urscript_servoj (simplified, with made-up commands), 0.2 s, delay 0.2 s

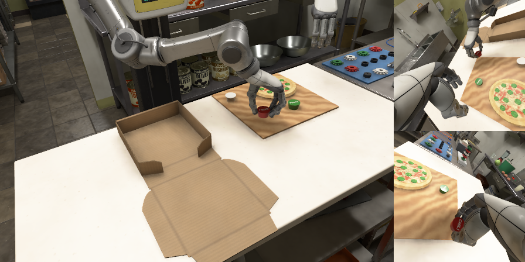R joints 58 10 -39 67 55 -72 -18, 735 56 79, -3 -6 -100, 41 91 -7, 32, tips 15 26 134, 25 74 135, 6 75 135, -11 69 131. L joints 49 69 -41 109 80 -65 6, 657 320 213, -5 4 -100, -77 64 7, 53, tips 13 -16 134, 25 -85 136, 6 -85 135, -11 -87 131. Torso joints 801. Base. Camera 1325 -444 579, -73 34 -60, 47 88 -8
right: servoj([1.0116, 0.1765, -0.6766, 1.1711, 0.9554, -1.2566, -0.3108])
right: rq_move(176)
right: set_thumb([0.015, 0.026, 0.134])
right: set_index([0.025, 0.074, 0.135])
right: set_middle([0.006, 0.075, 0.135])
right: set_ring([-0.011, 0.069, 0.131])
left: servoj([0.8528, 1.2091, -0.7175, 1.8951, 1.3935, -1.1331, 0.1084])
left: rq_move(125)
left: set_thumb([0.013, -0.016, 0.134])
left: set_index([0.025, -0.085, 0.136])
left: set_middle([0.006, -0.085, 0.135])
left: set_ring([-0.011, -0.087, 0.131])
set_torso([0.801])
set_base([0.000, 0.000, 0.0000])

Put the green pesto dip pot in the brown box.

right: servoj([0.8797, 0.3510, -0.6197, 1.5159, 1.0035, -1.4137, -0.2804])
right: rq_move(214)
right: set_thumb([0.015, 0.036, 0.132])
right: set_index([0.024, 0.068, 0.134])
right: set_middle([0.006, 0.071, 0.134])
left: servoj([0.8602, 1.1608, -0.7707, 1.8796, 1.3350, -1.1032, 0.1387])
left: rq_move(124)
left: set_index([0.025, -0.086, 0.136])
left: set_middle([0.006, -0.086, 0.135])
set_torso([0.800])
